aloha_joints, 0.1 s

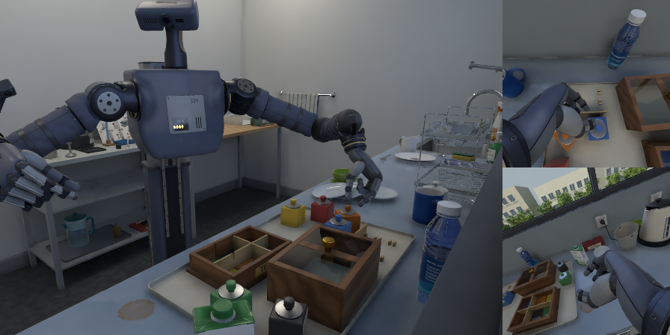R joints -3 61 25 107 98 -61 35, 499 -372 247, 17 80 -57, 98 -20 1, 18, tips 15 24 124, 15 70 125, 6 44 75, -10 40 66, -21 39 60. L joints 45 57 -41 105 59 -73 84, 573 268 125, 5 -58 -81, -79 -52 32, 8, tips 15 -30 124, 15 -63 126, 6 -44 75, -10 -40 66, -21 -39 59. Torso joints 665. Base. Camera 1123 -412 431, -81 53 -26, 54 84 0
[0.778, 1.002, -0.708, 1.840, 1.036, -1.276, 1.468, 0.09, 0.015, -0.030, 0.124, 0.015, -0.063, 0.126, 0.006, -0.044, 0.075, -0.010, -0.040, 0.066, -0.021, -0.039, 0.059, -0.048, 1.070, 0.430, 1.872, 1.704, -1.070, 0.614, 0.19, 0.015, 0.024, 0.124, 0.015, 0.070, 0.125, 0.006, 0.044, 0.075, -0.010, 0.040, 0.066, -0.021, 0.039, 0.060, 0.665, 0.000, 0.000, 0.000]

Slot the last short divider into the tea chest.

[0.887, 0.906, -0.759, 1.571, 1.219, -1.390, 1.139, 0.09, 0.015, -0.030, 0.125, 0.015, -0.064, 0.126, 0.006, -0.044, 0.075, -0.010, -0.040, 0.066, -0.021, -0.039, 0.059, -0.048, 1.070, 0.429, 1.871, 1.705, -1.070, 0.613, 0.19, 0.015, 0.024, 0.124, 0.015, 0.070, 0.125, 0.006, 0.044, 0.075, -0.010, 0.040, 0.066, -0.021, 0.038, 0.060, 0.665, 0.000, 0.000, 0.000]
